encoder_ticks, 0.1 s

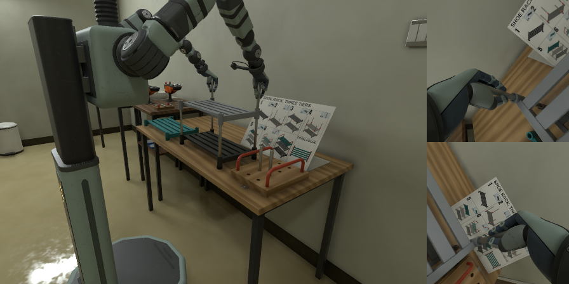R joints 139 9 13 96 9 -8 -15, 601 -169 1001, -1 0 -100, 99 17 -1, 4, tips 13 29 105, 20 42 106, 5 48 105, -9 36 47. L joints 130 18 21 84 16 -10 -27, 642 198 986, 2 -1 -100, -98 17 -2, 4, tips 11 -29 104, 20 -46 105, 5 -45 104, -9 -36 47. Torso joints 726. Base. Camera -218 -841 1147, 61 72 -33, 77 -64 1
3630,2152,2198,3135,2150,1957,1880,4,13,29,105,20,42,106,5,48,105,-9,36,47,3523,2251,2291,3004,2228,1939,1743,4,11,-29,104,20,-46,105,5,-45,104,-9,-36,47,726,0,0,2048

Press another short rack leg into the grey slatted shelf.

3621,2149,2199,3122,2150,1949,1880,0,14,37,102,20,42,104,5,44,103,-9,35,48,3488,2248,2287,2991,2218,1948,1738,0,14,-43,100,19,-42,103,5,-43,103,-9,-36,47,725,0,0,2048
